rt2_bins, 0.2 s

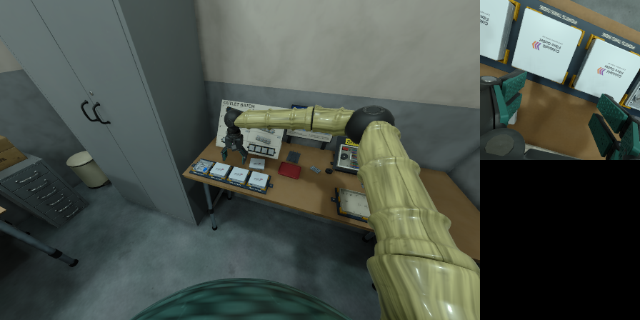R 800 12 879, 0 1 -100, 29 96 1, 96. Base. Camera 135 -3 1435, 76 -2 -65, -2 -100 0

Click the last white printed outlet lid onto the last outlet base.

0 139 93 128 129 128 135 35 128 128 128
